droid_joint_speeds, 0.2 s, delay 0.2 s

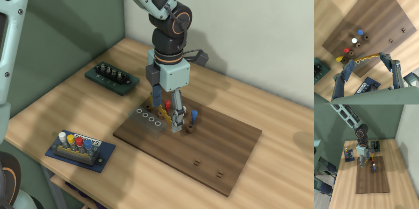R joints -14 32 -23 112 19 39 9, 486 -43 99, 2 -1 -100, -50 -87 0, 92. Torso joints 385. Base. Camera -22 -306 676, 63 36 -69, 52 -85 3

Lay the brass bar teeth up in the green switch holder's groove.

[-0.33, 0.17, 0.10, -0.34, -0.09, 0.13, 0.23, 0.48, 0.000, 0.000, 0.000, 0.00]
